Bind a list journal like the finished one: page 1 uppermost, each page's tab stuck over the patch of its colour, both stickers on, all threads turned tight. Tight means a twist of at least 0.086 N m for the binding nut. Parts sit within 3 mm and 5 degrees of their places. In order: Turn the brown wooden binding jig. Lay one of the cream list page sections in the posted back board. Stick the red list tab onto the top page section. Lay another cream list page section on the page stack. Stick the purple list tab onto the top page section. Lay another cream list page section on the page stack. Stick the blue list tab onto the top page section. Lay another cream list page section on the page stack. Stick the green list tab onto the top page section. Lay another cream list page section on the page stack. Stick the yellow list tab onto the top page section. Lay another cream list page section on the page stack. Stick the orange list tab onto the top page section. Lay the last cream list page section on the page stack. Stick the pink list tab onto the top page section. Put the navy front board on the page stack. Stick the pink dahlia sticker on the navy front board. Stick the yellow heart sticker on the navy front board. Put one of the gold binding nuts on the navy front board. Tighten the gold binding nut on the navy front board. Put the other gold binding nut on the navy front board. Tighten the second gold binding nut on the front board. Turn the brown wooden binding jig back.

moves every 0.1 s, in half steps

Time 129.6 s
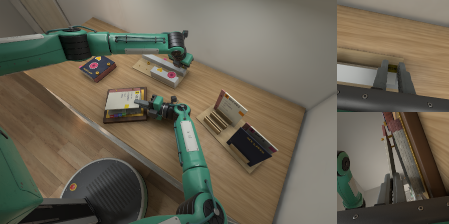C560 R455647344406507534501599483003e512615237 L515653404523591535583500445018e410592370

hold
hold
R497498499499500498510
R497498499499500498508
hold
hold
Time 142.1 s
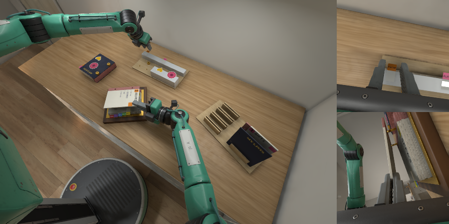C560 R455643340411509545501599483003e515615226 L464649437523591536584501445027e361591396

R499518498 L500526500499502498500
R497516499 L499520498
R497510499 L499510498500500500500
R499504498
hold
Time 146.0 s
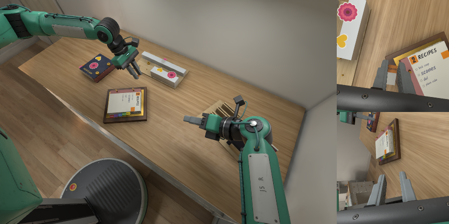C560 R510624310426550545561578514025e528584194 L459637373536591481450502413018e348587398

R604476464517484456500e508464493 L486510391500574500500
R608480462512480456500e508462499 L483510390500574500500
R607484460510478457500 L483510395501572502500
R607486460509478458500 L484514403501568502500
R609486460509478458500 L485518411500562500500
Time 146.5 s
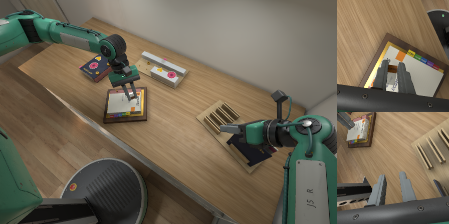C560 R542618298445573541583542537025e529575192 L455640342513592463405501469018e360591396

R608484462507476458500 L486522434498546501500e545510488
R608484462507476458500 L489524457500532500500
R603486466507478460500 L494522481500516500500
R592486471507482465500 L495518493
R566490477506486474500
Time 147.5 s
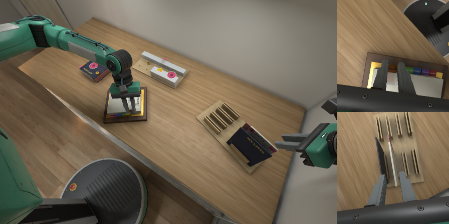C560 R576614286472588538580500559025e530570194 L453647332502592460400500494018e367593393

hold
hold
R494498502 L496500502
hold
R494498502
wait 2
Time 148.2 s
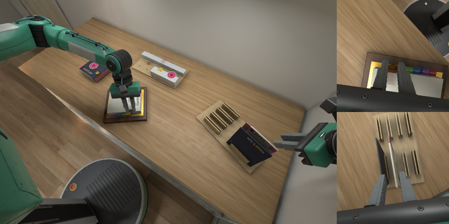C560 R576614286472588537581500559025e530570195 L453647332502592460400500494018e367594393

hold
R497510499
R499524498
R500540500 L497504499
R500548500502498499500 L499510498
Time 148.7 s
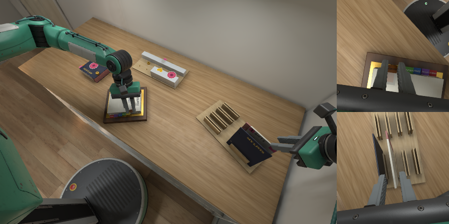C560 R576620286472588538580500559025e530572195 L453648332502592460400500494018e367594393

R497548499 L499516498
R497540499 L499518498
R496526500 L497512499502500499500
R496514502 L497506499
hold
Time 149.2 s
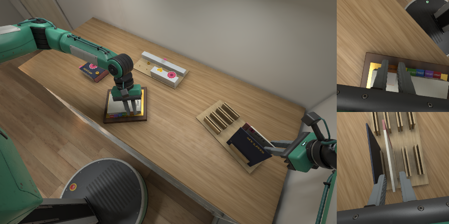C560 R576629286472588538580500560025e530576195 L453651332502592461400500494018e367595393

R497500499
R497498499500500500476 L498498501500500500508
hold
hold
hold
hold
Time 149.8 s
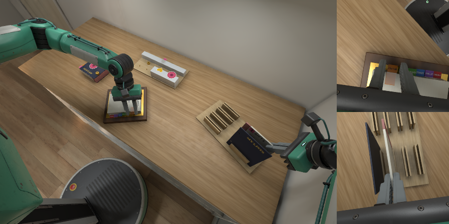C560 R577629286472588538580500560003e530576195 L453651332502592461400500494026e367595392

L497490499
L496484502
L497486508
L497492514500500500474
L496494517
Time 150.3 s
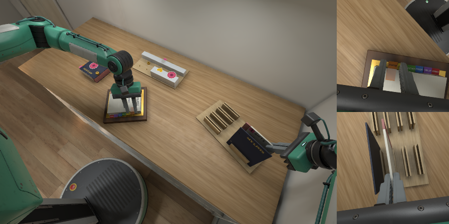C560 R577629286472588538580500560003e530576195 L453649334502592461400500495013e366594393

L496496517
L496504510499500498500
L497510503
L497516499
L497518499
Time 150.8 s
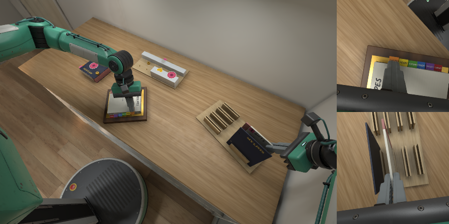C560 R577629286472588538580500560003e530576195 L453651336503592460400501495000e365595393

L497514499
hold
hold
R498490501 L497504499
R496478502 L498494501
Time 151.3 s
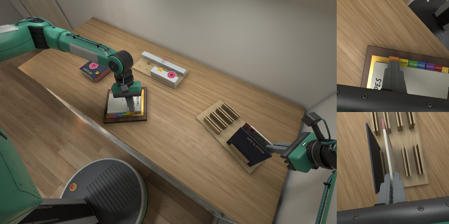C560 R577628286472588538580500560003e530576195 L453651336503592460400500495000e365595393

R496458502 L500480506500494500500
R496440500 L505466513500488500527
R495418504499502503500 L512464530500472500500
R492408512498502505500e507466521 L521474550500456500500
R490400528497502508500e510460539 L531484570500440500500
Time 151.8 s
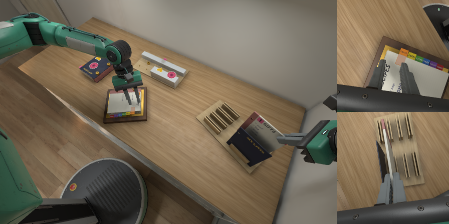C560 R576610288470588537581503559003e531570196 L457644344512592462405500470027e362592395

R485400538494504511500 L537492580499432498500e479492507
R482402546493506514500 L539498585499428498500e481492506
R477406550493506514500 L538496588499426498500
R464430549492508516500 L536496587502426499500
R448456547489510522500 L536496587502426499500
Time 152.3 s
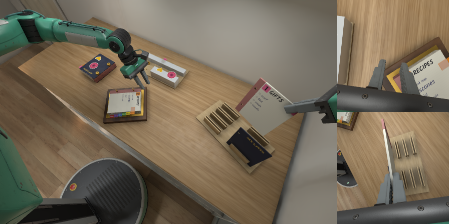C560 R570588301460585533582518553003e533560211 L468643367534592479445501417027e357591396

R427492543487510527500 L536496587500426500500
R413522540486512529500 L534498588499426498500
R404538540485514532500 L534498588499426498500
R399540539486514534500 L534496588500426500500e531498496
R399542539485512532500 L531496587500428500500e541498494
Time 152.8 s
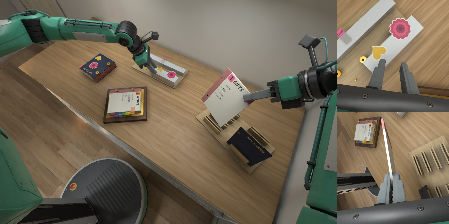C560 R549594311442576529579545541003e533566216 L477643388541591502503501400027e362591395

R399542539485512532500 L529496587502428499500e546498492
R399542539483514533500 L529496587502426499500e554500489
R400540537485514532500 L529496586502426499500e561498486
R400540535485512532500 L526500580500430500500e566498482
R398540531485512532500 L523502573499436498500
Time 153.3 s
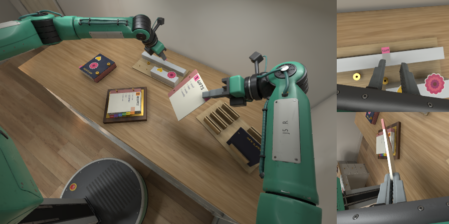C560 R523605322425560526565572524003e531577220 L486642411531591527565501424027e375590392

R397540527485514532500 L517512558502450499500
R396540525487514531500 L509520537502466499500
R396540525486512529500e486544512 L503520518500482500500
R398540525486512529500 L500516504
R398538525486512529500
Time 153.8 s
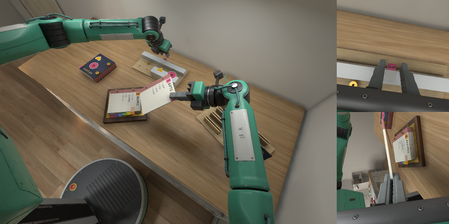C560 R496617330413540529544590507003e528589222 L489646420523591535583500445027e384591388

R398540525484512530500
R400538526484514530500
R400540526486514529500 L497498499
R400540524487512531500
R402540525486512529500
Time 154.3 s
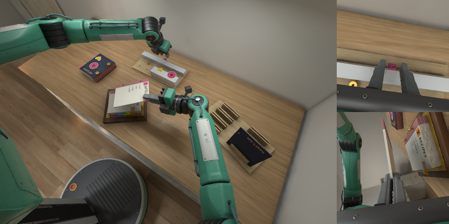C560 R469628338408519536516598490003e521605225 L489647420523591535583500444027e384591388

R418542521488510524500
R437542515491508519500
R462540507494506511500 L499498498
R484532502
R496520500
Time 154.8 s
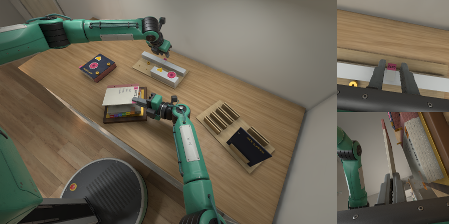C560 R455639342409508541501598482003e513616228 L489647420523591535583500444027e384592388

R497508499
hold
R497498499501500502500
R499498498
hold
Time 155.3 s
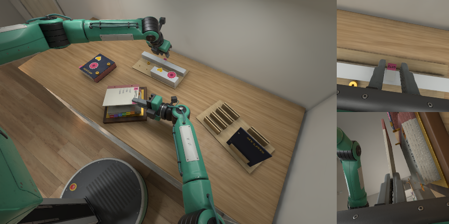C560 R455640342409507541500598483003e513617228 L489647420523591535583500444027e384592388

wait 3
R498498496 L498496496
hold
R499498498
hold
hold
R499502498e502494506
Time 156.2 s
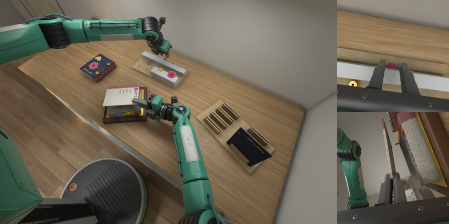C560 R455640342409507541500598483003e513617228 L489647420523591535583500444027e384591388

R498508496499500498500e502496506 L499500498
R498512496 L500506500
R499512498 L498514501500498500500
R499514498502500499500 L498520501
R499514498 L498522501
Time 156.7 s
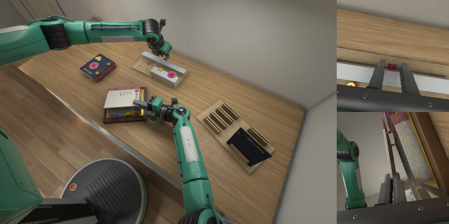C560 R456643341409508541501598482003e513617228 L489649420523591535583500445027e384593387

R499512498 L500516500
R497508499 L497510499
R497504499 L497504499
hold
hold
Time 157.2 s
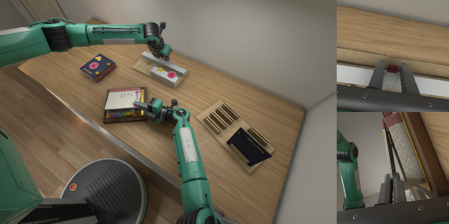C560 R455646341409508541501598483003e512618228 L490653421523591535583500445027e385594387

L499498498502500499489
hold
hold
hold
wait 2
R499498498500500500510
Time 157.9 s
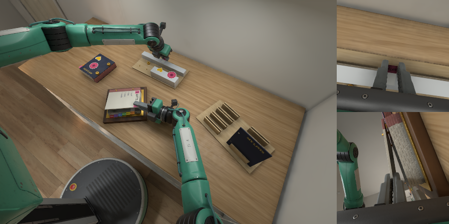C560 R455646341409508541501598483003e512618229 L490653421523590536583501445018e385594387

R499498498500500500506
hold
hold
R497498499500500500506
hold
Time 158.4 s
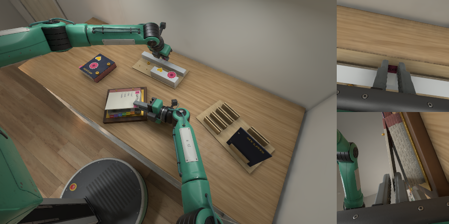C560 R455646341409508541501598483008e512618228 L490653421523590536583501445018e385594387

hold
hold
hold
hold
hold
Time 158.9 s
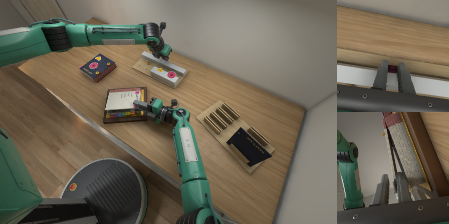C560 R455646341409508541501598483015e512618229 L490653421523590536583501445018e385594387

hold
R503498492 L497488499
R507498484 L497478497
R514498471 L495464489500506500500
R518496460 L495456476500516500500
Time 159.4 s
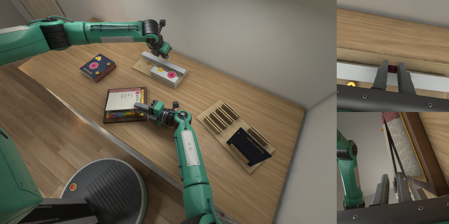C560 R458646337409508541501598483015e513618226 L489648419524591535582501442018e383593388

R526484453501500497500 L488454455500532500500e467482520
R531472448502498495510 L482460434500548500500
R548464448506494489500 L476468415500562500500
R563460453511490480500 L471474402498570501500
R581464454516488470500 L468476396498574501500
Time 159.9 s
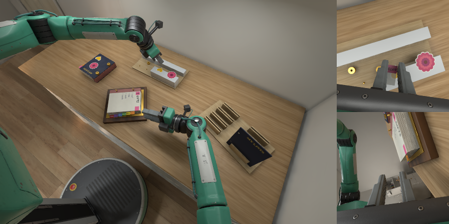C560 R470638324409517537514598489025e519610213 L483639399538591519543501410018e370590394

R591470454518486465500 L470478396500574500500e460490512
R597474452519484462500 L470480396501574502500
R599476453519484462500 L469482398501576502500
R599476453519484462500 L468490401498576501500
R598476455519484462500 L468500407498574501500
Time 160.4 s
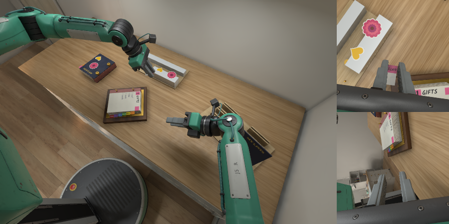C560 R497632311415543530547588509025e525595204 L475636373540591492476502403018e361588396

R601474456520484459500e517450478 L468508412500574500500
R600474455520484459500e514452477 L468512416500574500500
R602474454521484461500e510458477 L468514418501574502500
R603474456519484462500 L468514418501574502500
R603474456518484460500 L466512417500574500500
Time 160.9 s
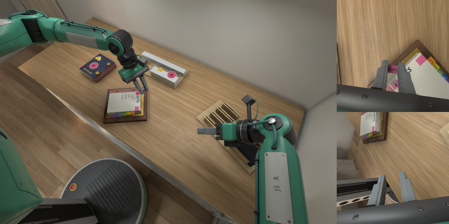C560 R524625299431566529572562532025e528583196 L466640351525592469420501440018e363590396

R601474456520484459500 L464510418498574501500
R601472456521484461500 L465508421499570503500e537502491
R601472456519484462500 L469506429501562502500e537500491
R604470457518486460500 L475512445500546500500e529508490
R601470461518486460500 L483520464500530500500e520512492
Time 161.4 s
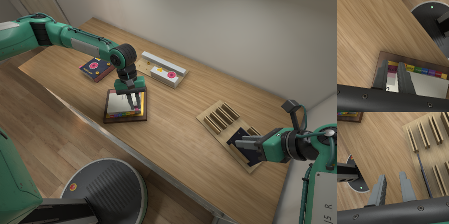C560 R552618287454582534582526551025e528576189 L459643333504592461401500490018e370592393

R593472464520486464500 L489520483500516500500
R583474466517486467500 L494514496
R563480474512490476500 L497508499
R537486485507494484500
R517492493503498492500
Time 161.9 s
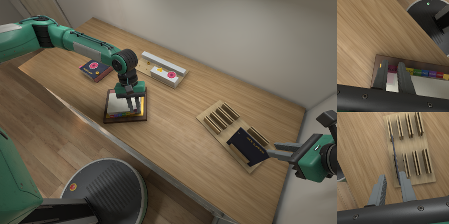C560 R570614280469586540580501560025e528573185 L458646332502592461400500494018e372593392

hold
hold
hold
R497498499
L496498502
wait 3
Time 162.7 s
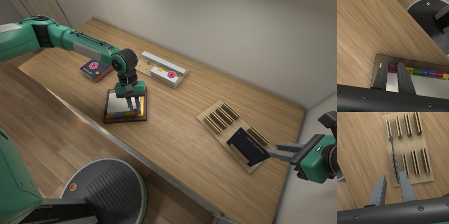C560 R570614280470586540580501560025e528572185 L458646332502592461400500494018e371593392

R499510503
R500524506498500501500 L498500501
R501540508497500503500 L498504501
R503550507497498503500 L498510501
R500550504 L498514501498500501500
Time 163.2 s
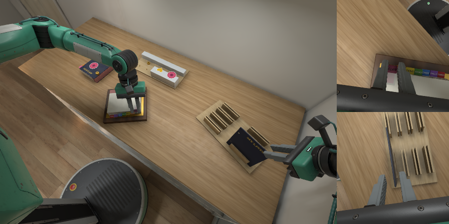C560 R571623281467586538580504560025e528575188 L458648332502592461400500494018e371594392

R498542501 L498516501
R496528500 L498512501
R496516500 L498506501499500498500
R496504500
L496500500
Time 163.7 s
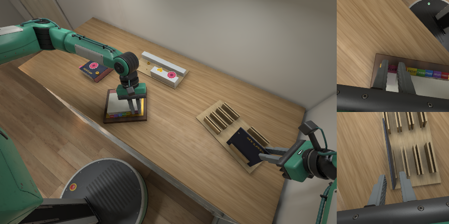C560 R571629281467587538580503560025e528578189 L458650333502592460400500494018e371595392

hold
R497498499500500500476 L497498499500500500508
hold
hold
R498496501
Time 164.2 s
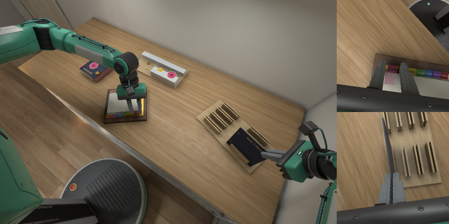C560 R571629281467586538580504560002e528578189 L458650332502592460400500494026e371595392

hold
L498492501
L498484501
L497484508
L495490515500500500474
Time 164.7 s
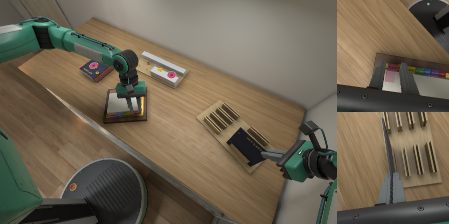C560 R571629281467586538580504560002e528578189 L458648333502592460400500494026e371594392

L497496519
L496498517502500499500
L496502510
L497510503
L498518501
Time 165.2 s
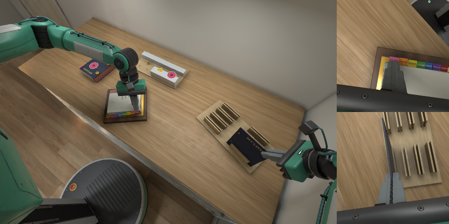C560 R571629281467587538580504560002e528578189 L458649336502592460400500494000e370594392

L497520499
hold
hold
hold
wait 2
R497498503
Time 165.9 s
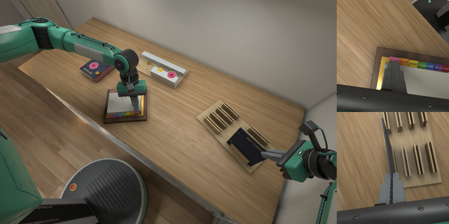C560 R571629281467586538580504560002e528578189 L458650336502592460400500494000e369595392

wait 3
L497512499
L497514499
hold
hold
R499490503 L496506500
R499480503 L498494501
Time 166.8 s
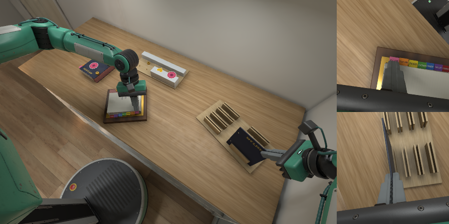C560 R571629281467587538580504560002e528578189 L458650336502592460400500494000e370595392

R498460501 L502478506501496502500
R495442498501502497500e504472494 L509462516503492503540
R484432498502504499500e502472488 L523460536507482506540
R468436502500504504500 L541470557509472511540
R446460516495508513500 L556482574511462517540e548468495
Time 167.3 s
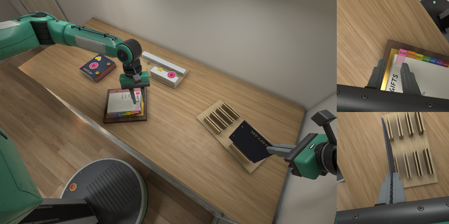C560 R568615281467586539581504559002e528573186 L463643344502594465402496482039e373590393

R424484531490510523500 L566488587514456518528e559466491
R405504543485512532500 L569490595515454520500e567466485
R396516547484514535500 L566492592515454520500
R391520549482516535500 L567492594517452519500
R392520549483516537500 L566492592517452519500
